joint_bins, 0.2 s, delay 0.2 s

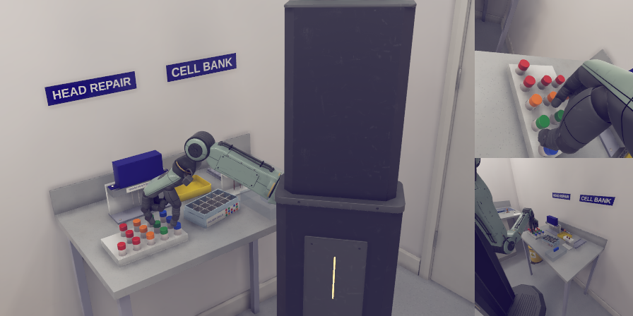R joints -85 3 112 4 -78 -7, 85 504 86, 0 0 -100, -5 100 0, 27, tips 19 24 149, 20 88 150, 8 53 89, -14 48 80. Torso joints 697. Base. Camera -1081 -27 821, 89 23 -40, 23 -97 -4

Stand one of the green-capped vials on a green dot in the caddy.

128 125 121 128 138 127 42 128 134 128 128 122 128 128 128 128 128 128 128 128 128 128 128
